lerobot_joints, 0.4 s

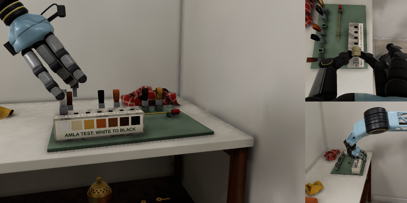R joints -26 78 -59 107 -130 -29 -34, 609 -343 164, -16 -58 -80, -97 26 0, 12, tips 0 -20 175, 30 95 176, 0 15 178, -30 96 176. Torso joints 708. Camera -51 -203 246, 85 -49 -22, -50 -87 0
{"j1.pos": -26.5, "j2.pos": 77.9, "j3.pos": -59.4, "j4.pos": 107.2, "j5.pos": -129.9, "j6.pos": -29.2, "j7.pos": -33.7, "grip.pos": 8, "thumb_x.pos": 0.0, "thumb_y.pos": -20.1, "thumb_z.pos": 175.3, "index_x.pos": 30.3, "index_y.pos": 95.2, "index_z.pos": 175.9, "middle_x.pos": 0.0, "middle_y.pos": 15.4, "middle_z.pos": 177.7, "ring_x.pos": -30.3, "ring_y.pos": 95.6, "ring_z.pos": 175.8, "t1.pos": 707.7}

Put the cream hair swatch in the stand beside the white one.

{"j1.pos": -25.9, "j2.pos": 80.1, "j3.pos": -57.7, "j4.pos": 106.1, "j5.pos": -128.5, "j6.pos": -28.1, "j7.pos": -33.0, "grip.pos": 0, "thumb_x.pos": 0.0, "thumb_y.pos": -7.6, "thumb_z.pos": 170.7, "index_x.pos": 30.3, "index_y.pos": 94.5, "index_z.pos": 176.1, "middle_x.pos": 0.0, "middle_y.pos": -3.9, "middle_z.pos": 169.2, "ring_x.pos": -30.3, "ring_y.pos": 94.9, "ring_z.pos": 176.2, "t1.pos": 707.8}
